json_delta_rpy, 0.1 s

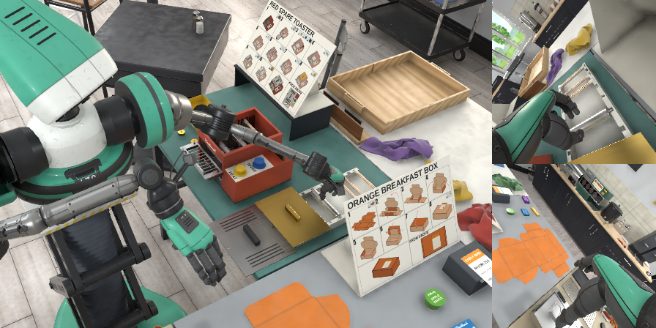R 482 87 430, 0 0 -100, 94 34 0, 96, tips 15 -12 123, 21 106 124, 4 106 125, -13 107 122, -28 104 102. L 268 709 82, -14 0 -99, 5 -100 0, 28, tips 15 -25 125, 24 -68 126, 7 -69 126, -10 -40 66, -22 -39 59. Base. Camera 1061 -251 1320, -58 45 -68, 58 81 4

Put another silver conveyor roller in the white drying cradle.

{"left": {"position": {"x": 0.1, "y": 0.1, "z": 11.0}}}
